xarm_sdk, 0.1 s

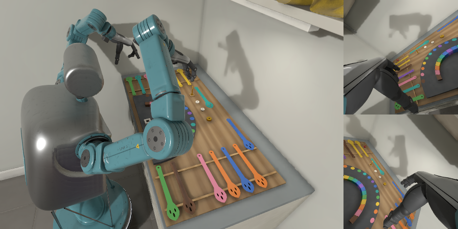R 479 -198 344, 0 0 -100, 100 0 0, 96, tips 15 -12 123, 21 106 124, 4 106 125. L 452 201 272, 0 0 -100, -100 0 0, 81, tips 15 12 123, 18 -106 124, 4 -63 111. Base. Camera 136 -681 719, 41 62 -67, 84 -55 1
right.set_servo_cartesian([479.3, -198.3, 344.0, -180.0, 0.0, 90.0])
right.set_gripper_position(850)
right.move_thumb(15.0, -12.0, 123.1)
right.move_index(21.2, 105.6, 124.3)
right.move_middle(4.0, 106.3, 125.3)
left.set_servo_cartesian([452.2, 201.3, 271.7, 180.0, 0.0, -90.0])
left.set_gripper_position(719)
left.move_thumb(15.2, 12.0, 123.1)
left.move_index(17.6, -105.6, 124.0)
left.move_middle(4.4, -62.8, 110.7)
base.move(0.0, 0.0, 0.0)

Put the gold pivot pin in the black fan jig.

left.set_servo_cartesian([452.1, 201.3, 271.8, 180.0, 0.0, -90.0])
left.set_gripper_position(627)
left.move_index(15.8, -105.7, 124.2)
left.move_middle(6.4, -43.8, 77.7)
